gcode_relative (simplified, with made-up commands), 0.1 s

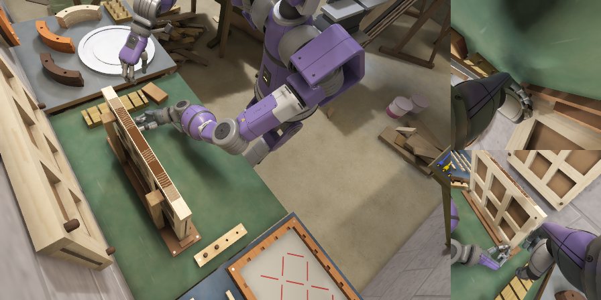R 459 -181 251, 0 0 -100, 81 58 0, 44, tips 15 17 124, 24 76 125, 7 76 125, -10 40 66. L 530 -100 53, 98 20 -2, -15 77 61, 6, tips 14 -34 124, 25 -55 126, 6 -56 126, -11 -43 56. Base. Camera 558 517 927, -33 -40 -85, -89 42 15

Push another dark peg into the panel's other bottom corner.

T1 G91 G1 X0.0 Y0.0 Z0.0 A0.0 B0.0 C0.0 S44.8
T2 G91 G1 X0.4 Y0.0 Z0.2 A0.0 B0.0 C0.0 S10.0
T2 M100 (thumb) -0.1 2.0 0.3
T2 M100 (index) 0.2 -1.1 0.2
T2 M100 (middle) 0.0 -2.7 1.0
